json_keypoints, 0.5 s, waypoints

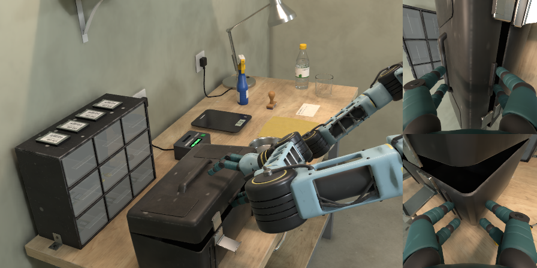R 535 -134 61, 61 61 -50, 65 -75 -11, 52, tips 18 -34 131, 19 34 131, -19 26 130, -19 -26 130. L 549 51 191, 79 0 -61, -61 0 -79, 86, tips 18 52 131, 19 -50 131, -19 -50 131, -19 53 131. Camera 99 972 863, 43 -78 -45, -89 -46 -7
{"right": {"points": [461.9, -207.8, 121.3, 511.7, -107.4, 65.3, 558.8, -161.1, 57.1], "thumb": [18.2, -33.7, 130.6], "index": [18.6, 34.4, 131.1], "middle": [-18.6, 26.1, 130.0], "ring": [-18.6, -26.1, 130.0]}, "left": {"points": [453.4, 50.8, 263.4, 516.7, 51.2, 148.5, 580.8, 51.0, 232.6], "thumb": [18.4, 52.3, 130.8], "index": [18.6, -49.7, 131.0], "middle": [-18.6, -50.0, 131.1], "ring": [-18.6, 52.7, 131.3]}}

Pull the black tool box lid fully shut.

{"right": {"points": [462.4, -206.7, 121.4, 517.2, -112.1, 64.4, 554.0, -154.1, 58.0], "thumb": [18.4, -29.5, 130.2], "index": [16.6, 25.3, 129.1], "middle": [-18.6, 25.7, 129.9], "ring": [-18.6, -25.7, 129.9]}, "left": {"points": [429.5, 51.5, 230.6, 491.9, 51.7, 115.5, 556.3, 51.6, 198.2], "thumb": [18.4, 50.5, 131.1], "index": [18.6, -50.4, 131.0], "middle": [-18.6, -49.9, 131.0], "ring": [-18.6, 50.2, 131.5]}}
